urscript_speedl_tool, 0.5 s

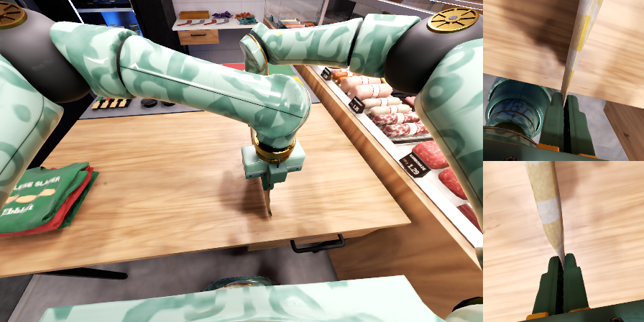R 34 338 464, -3 99 14, -99 -1 -13, 3. L 63 339 197, 5 100 -1, 99 -5 15, 3. Base. Head -4 52. Camera 1352, 0 78 62, 100 0 0

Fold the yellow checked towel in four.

speedl(in_tool([0.000, 0.001, 0.000, 0.00, 0.00, 0.00]), a=5) # right
rq_move(242) # right
speedl(in_tool([0.002, 0.000, 0.000, 0.00, -0.01, 0.00]), a=5) # left
rq_move(255) # left
set_base([0.005, 0.239, 0.080])
set_head([0.00, 0.00])
